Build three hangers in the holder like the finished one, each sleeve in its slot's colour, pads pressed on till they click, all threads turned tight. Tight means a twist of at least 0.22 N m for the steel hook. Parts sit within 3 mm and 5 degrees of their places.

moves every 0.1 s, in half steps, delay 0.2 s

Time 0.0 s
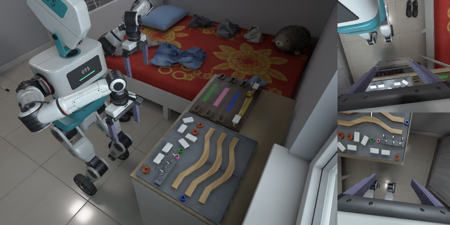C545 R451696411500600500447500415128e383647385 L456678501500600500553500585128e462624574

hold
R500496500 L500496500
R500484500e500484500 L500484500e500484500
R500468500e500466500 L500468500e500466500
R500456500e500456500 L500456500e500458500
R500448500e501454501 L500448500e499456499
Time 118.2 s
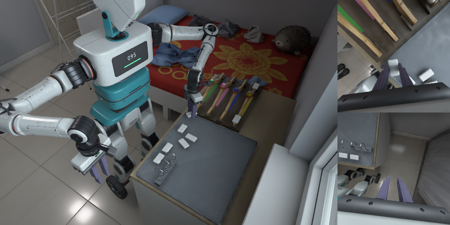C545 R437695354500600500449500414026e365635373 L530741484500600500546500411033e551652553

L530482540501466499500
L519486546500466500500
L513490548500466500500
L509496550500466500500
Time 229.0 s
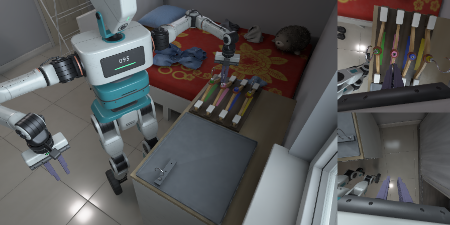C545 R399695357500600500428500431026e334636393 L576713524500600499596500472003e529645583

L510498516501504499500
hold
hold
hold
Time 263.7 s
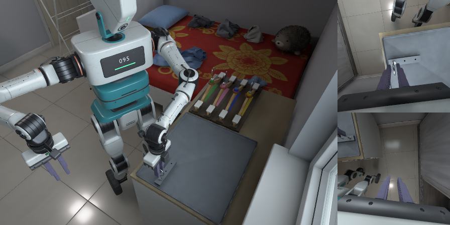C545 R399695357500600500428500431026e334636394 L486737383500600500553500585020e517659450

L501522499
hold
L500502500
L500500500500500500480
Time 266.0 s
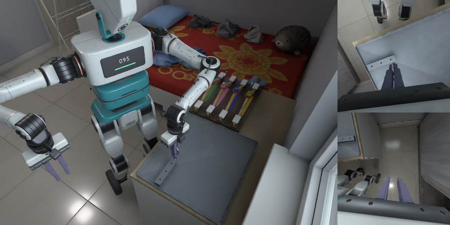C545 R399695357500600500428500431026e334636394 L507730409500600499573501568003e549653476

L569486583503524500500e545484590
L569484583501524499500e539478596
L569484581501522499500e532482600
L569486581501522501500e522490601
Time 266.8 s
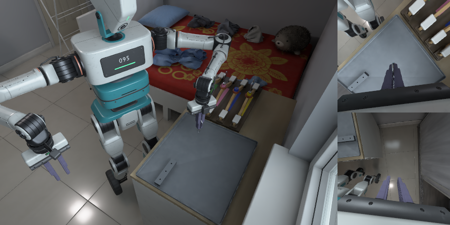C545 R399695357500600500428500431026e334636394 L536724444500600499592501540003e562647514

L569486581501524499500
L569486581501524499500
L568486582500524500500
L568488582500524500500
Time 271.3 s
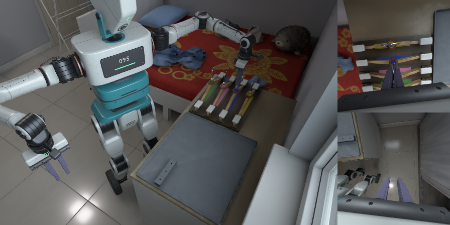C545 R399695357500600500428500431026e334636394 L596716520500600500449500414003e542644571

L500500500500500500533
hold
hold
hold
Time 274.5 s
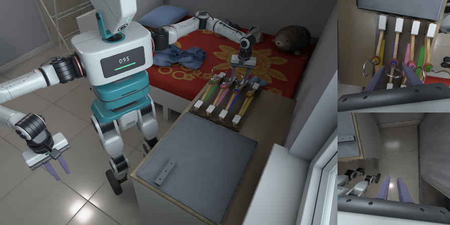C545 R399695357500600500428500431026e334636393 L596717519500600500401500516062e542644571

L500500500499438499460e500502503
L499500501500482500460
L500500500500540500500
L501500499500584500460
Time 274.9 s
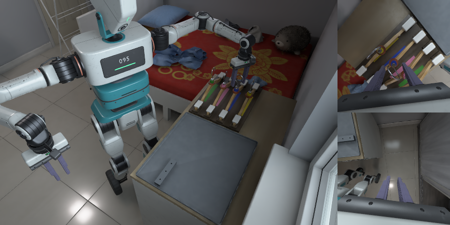C545 R399695357500600500428500431026e334636394 L596717519500600500408500460058e542644571

L500500500500602500474
L500500500500606500500
Re501500499 L500500500500606500500e500506500
L500500500500604500500
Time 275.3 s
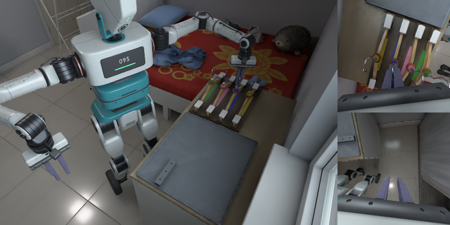C545 R399695357500600500428500431026e334636393 L596717519500600500405500531003e542644571

L500500500500604500500
L500500500500606500500
L500500500500606500500
L500500500500606500500
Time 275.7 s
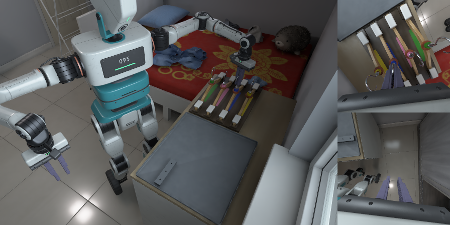C545 R399695357500600500428500431026e334636393 L596717519500600500448500585003e542644571

Re501500499 L500500500500604500500e500506500
L500500500500604500500
L500500500500606500500
L500500500500606500500
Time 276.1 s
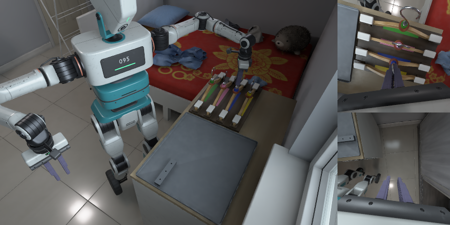C545 R399695357500600500428500431026e334636393 L596717520500600500535500594003e542645571

L500500500500606500500
L500500500500604500500
L500500500500604500500
Re501500499 L500500500500606500500e499506501
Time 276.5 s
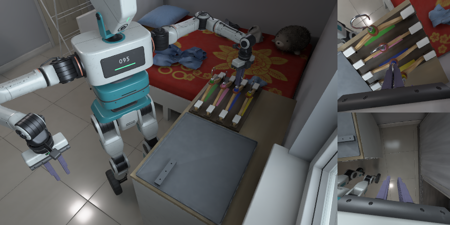C545 R399695357500600500428500431026e334636393 L596717520500600500592500539003e542644571

L500500500500606500500
L500500500500606500500
L499500499500604500500
L499500499500604500500
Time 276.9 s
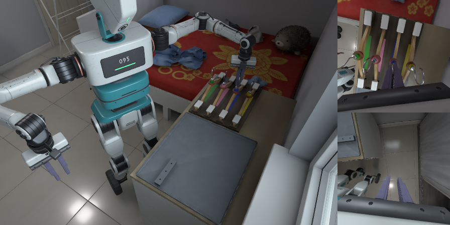C545 R399695357500600500428500431026e334636393 L596717520500600500592500460003e542644571

L500500500500606500500
Re501500499 L500500500500606500500e499506501
L500500500500604500500
L500500500500606500500
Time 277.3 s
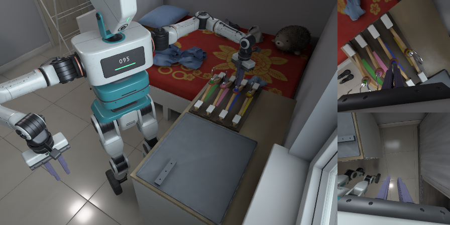C545 R399695357500600500428500431026e334636393 L596717519500600500544500410003e542644571

L500500500500606500500
L500500500500598500540
L500500500500562500540
L500500500500524500540
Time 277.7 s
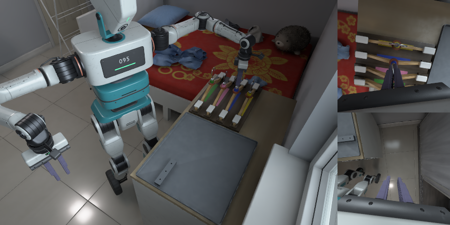C545 R399695357500600500428500431026e334636393 L596717519500600500458500409003e542644571

L500500500500506500540
L500500500500500500529
hold
hold
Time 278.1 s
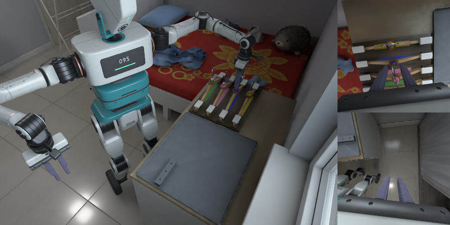C545 R399695357500600500428500431026e334636393 L596717519500600500449500414043e542644571

hold
hold
L500500500500456500500
Re501500499 L500500500500410500500e500506500
L500500500500396500500
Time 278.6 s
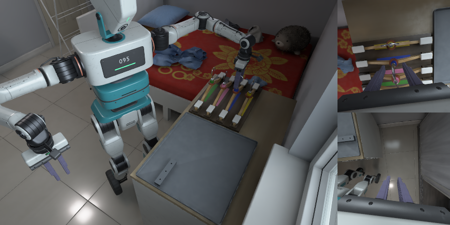C545 R399695357500600500428500431026e334636393 L596717519500600500453500412062e542644571

L500500500500396500500
L500500500500394500500
L500500500500394500500
L500500500500396500500
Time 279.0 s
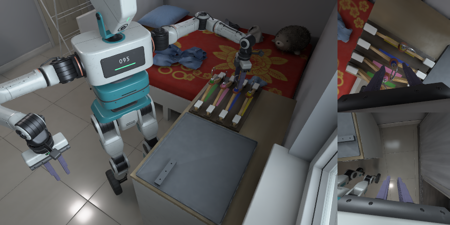C545 R399695357500600500428500431026e334636393 L596717520500600500530500405062e542644571

Re501500499 L500500500500396500500e500504500
L499500499500394500500
L500500500500394500500
L500500500500396500500
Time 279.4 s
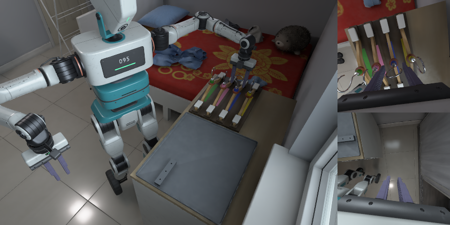C545 R399695357500600500428500431026e334637393 L596717519500600500590500456062e542644571

L500500500499396501500
Re501500499 L500500500499396501500e500504500
L500500500500394500500
L500500500500394500500
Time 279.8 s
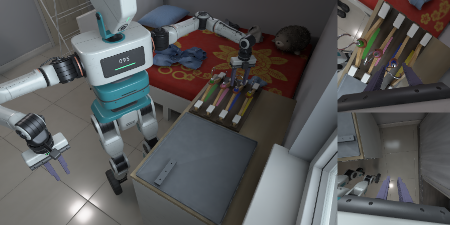C545 R399695357500600500428500431026e334637393 L596717519500600500594500534062e542644571

L500500500500396500500
L500500500500396500500
Re501500499 L500500500500396500500e500506500
L500500500499396501500
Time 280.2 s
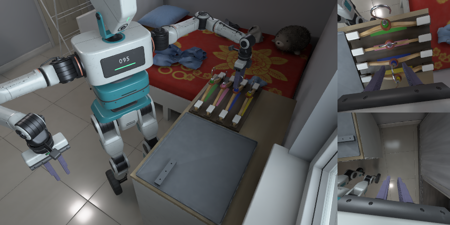C545 R399695357500600500428500431026e334637393 L596717519500600500540500592062e542644571

L500500500499394501500
L500500500500394500500
L500500500500396500500
L500500500500396500500
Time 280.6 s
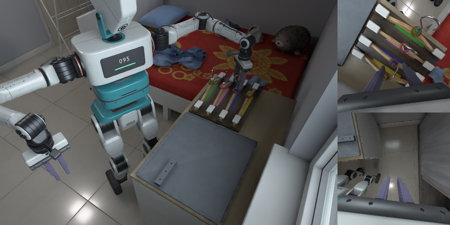C545 R399695357500600500428500431026e334637393 L596717520500600500461500592062e542644571

L500500500500394500500e501504501
Re497494503 L499500499500394500500
L500500500500396500500
L500500500500396500500e500502503
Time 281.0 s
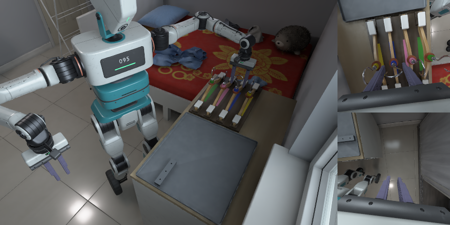C545 R399695357500600500428500431026e334636394 L596717519500600500407500536062e542644571

L500500500499402501460
L500500500500438500460
L500500500500484500460
L500500500499540499500
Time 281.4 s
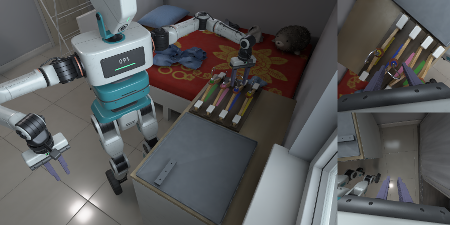C545 R399695357500600500428500431026e334636394 L596717519500600500407500463062e542644571

L500500500500584500460
L500500500500602500477
Re499500499 L500500500500604500500e500506500
L500500500500606500500
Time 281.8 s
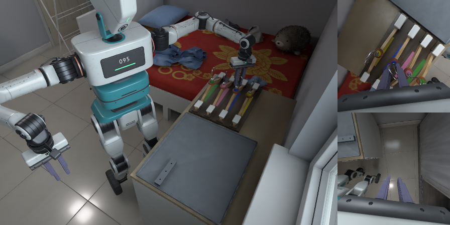C545 R399695357500600500428500431026e334636394 L596717519500600500400500501004e542644571

L501500499500606500500
L500500500500604500500
L500500500500604500500
L500500500500606500500
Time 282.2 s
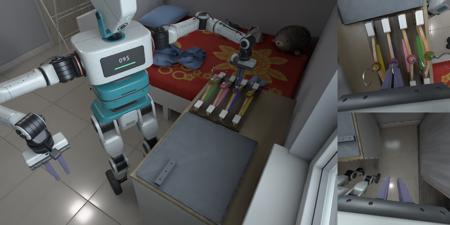C545 R399695357500600500428500431026e334636393 L596717519500600500425500566003e542644571

L500500500500606500500e499504501
Re499498501 L500500500499606499500
L500500500499606499500
L501500499500604500500e500502500
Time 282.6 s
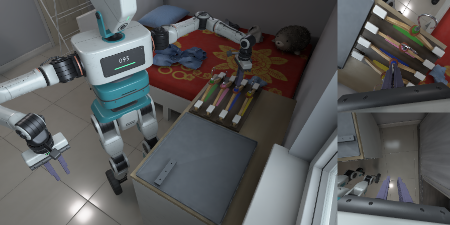C545 R399695357500600500428500431026e334636393 L596717519500600500506500600003e542644571

L501500499500604500500
L501500499500606500500
L500500500499606499500
L499500499499604499500
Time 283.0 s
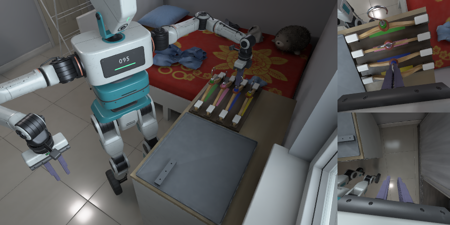C545 R399695357500600500428500431026e334636393 L596717520500600500576500565003e543644571

L499500499500604500500e501504501
Re499494501 L501500499500606500500
L499500499500606500500e500502503
L499500499500606500500
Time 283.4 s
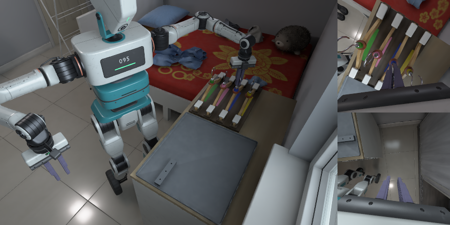C545 R399695357500600500428500431026e334637393 L596717520500600500600500500003e542644571

L499500499500606500500
L499500499500604500500
L499500499500604500500
Re501500499 L499500499500606500500e499506501
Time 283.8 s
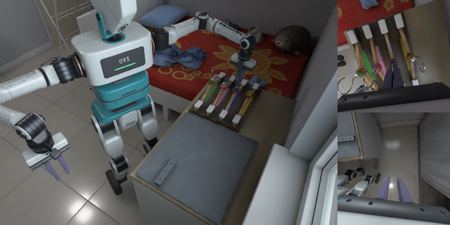C545 R399695357500600500428500431026e334636393 L596717519500600500561500421003e542644571

L500502500500606500500
L500502500500606500500
L499500499500598500540
L500500500500562500540
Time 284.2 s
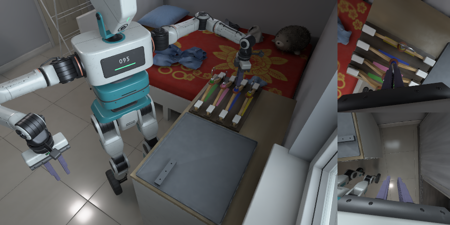C545 R399695357500600500428500431026e334636393 L596718519500600500495500400003e542645571

L500500500500524500540
L500500500500506500540
L500500500500500500540
L500500500500498500522
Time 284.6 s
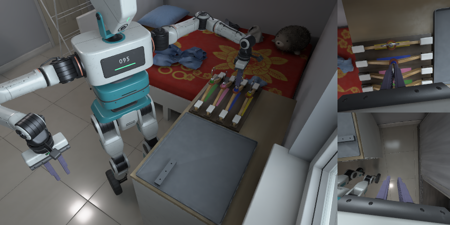C545 R399695357500600500428500431026e334636393 L596718519500600500449500414029e542644571

hold
hold
hold
L500500500500456500500
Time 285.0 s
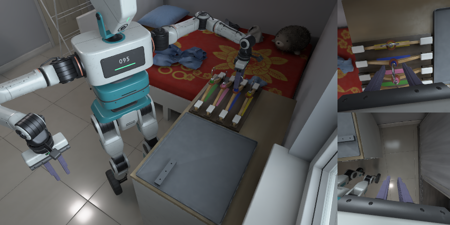C545 R399695357500600500428500431026e334636393 L596718519500600500449500414062e542644571

L500500500500410500500
L500500500500396500500
Re501500499 L500500500500396500500e500506500
L500500500500396500500
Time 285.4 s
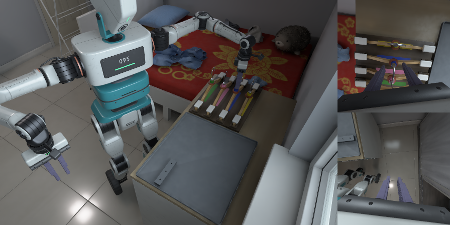C545 R399695357500600500428500431026e334636393 L596718519500600500490500400062e542644571

L500500500500394500500
L499500501500394500500
L500500500500396500500
L500500500500396500500
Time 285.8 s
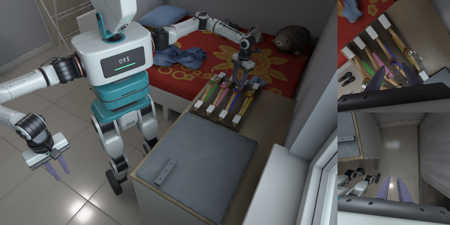C545 R399695357500600500428500431026e334636393 L596718519500600500565500424062e542644571

Re501500499 L500500500500396500500e500506500
L500500500500394500500
L501500499500394500500
L500500500499396501500
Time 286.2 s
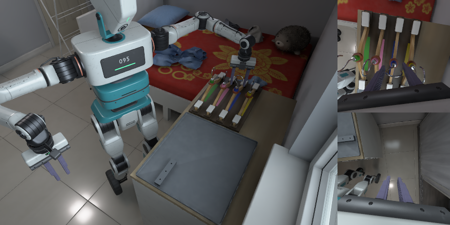C545 R399695357500600500428500431026e334636393 L596718519500600500599500484062e542644571

L500500500499396501500
L499500501500394500500
Re501500499 L500500500500394500500e500506500
L500500500500396500500
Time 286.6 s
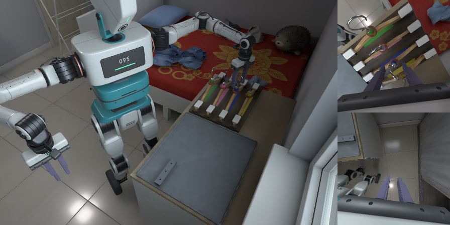C545 R399695357500600500428500431026e334636393 L596718519500600500573500569062e542644571

L501500499500396500500
L500500500500396500500
L500500500500396500500
L500500500499394501500
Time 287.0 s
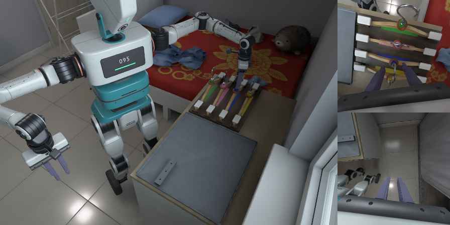C545 R399695357500600500428500431026e334636393 L596718519500600500501500600062e542644571

Re501500499 L500500500499394501500e499506501
L500500500500396500500
L500500500500396500500
L500500500500396500500
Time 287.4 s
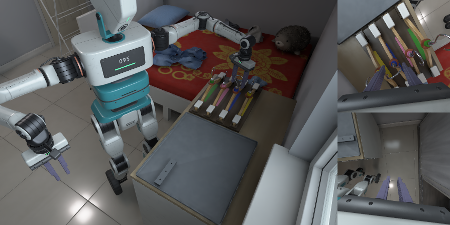C545 R399695357500600500428500431026e334636393 L596718519500600500428500570062e542645571

L500500500500394500500
L500500500500394500500
L500500500500402500460
Re501500499 L500500500500438500460e499506501
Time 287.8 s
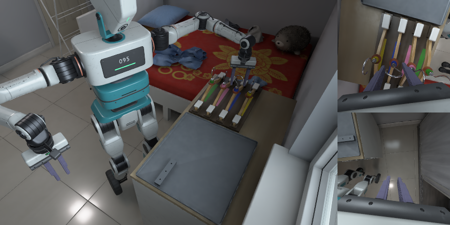C545 R399695357500600500428500431026e334636393 L596718519500600500400500496062e542644571

L500500500500484500460
L500500500500540500460
L500502500500584500462
L500500500500602500500
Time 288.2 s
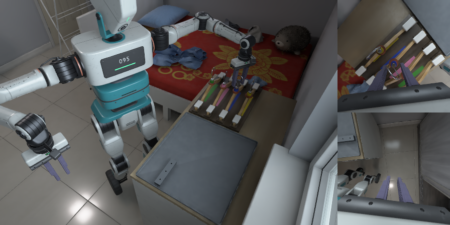C545 R399695357500600500428500431026e334637393 L596718519500600500406500465028e542644571

L500500500500606500500
L500500500500606500500
Re501500499 L500500500500606500500e499506501
L500500500500606500500
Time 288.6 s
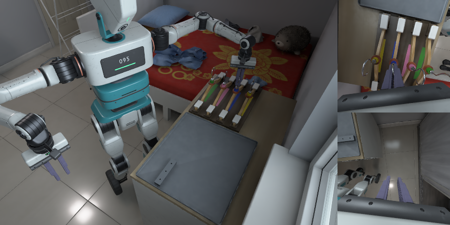C545 R399695357500600500428500431026e334637393 L596718519500600500409500541003e542644571

L500500500500604500500
L500500500500604500500
L500500500500606500500
L500500500500606500500
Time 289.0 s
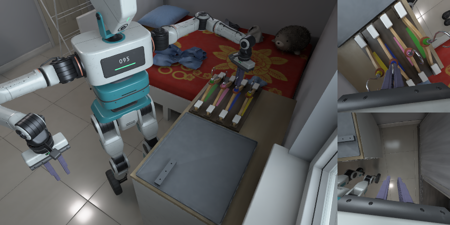C545 R399695357500600500428500431026e334637393 L596718519500600500457500590003e542644571

L500500500500604500500
L500500500500604500500e501504501
Re497492503 L500500500500606500500
L500500500500606500500e500502503
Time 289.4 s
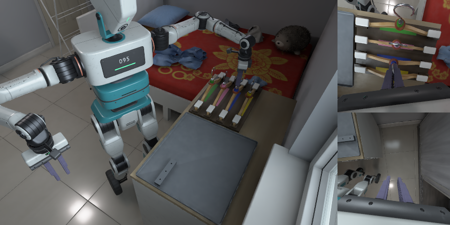C545 R399695357500600500428500431026e334637393 L596718519500600500544500590003e542644571

L500500500500606500500
L500500500500606500500
L500500500500604500500
L500500500500604500500
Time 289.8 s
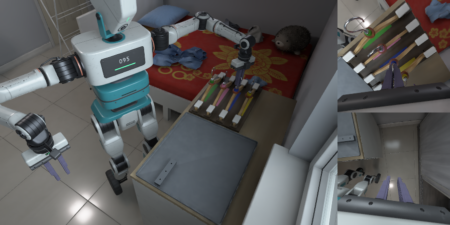C545 R399695357500600500428500431026e334636394 L596718520500600500596500529003e542644571

Re501500499 L500500500500606500500e499506501
L499500499500606500500
L500500500500604500500
L500500500500604500500
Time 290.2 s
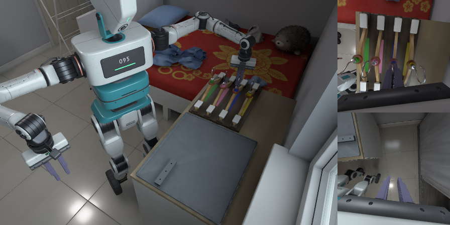C545 R399695357500600500428500431026e334636393 L596718520500600500587500451003e542644571

L500500500500606500500
L500500500500606500500
Re501500499 L500500500500606500500e499504501
L500500500500604500500
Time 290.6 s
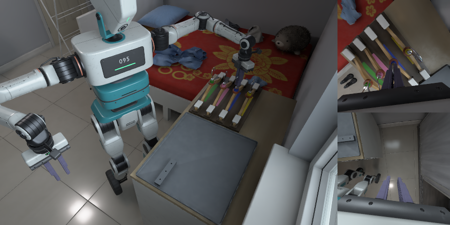C545 R399695357500600500428500431026e334636394 L596718519500600500525500403003e542644571

L500500500500598500540
L500500500500562500540
L500500500500524500540
L500500500500506500540
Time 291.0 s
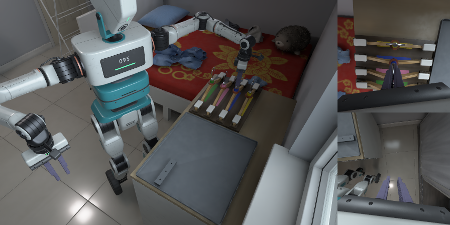C545 R399695357500600500428500431026e334636393 L596718519500600500458500409003e542644571

L500500500500500500531
hold
hold
hold
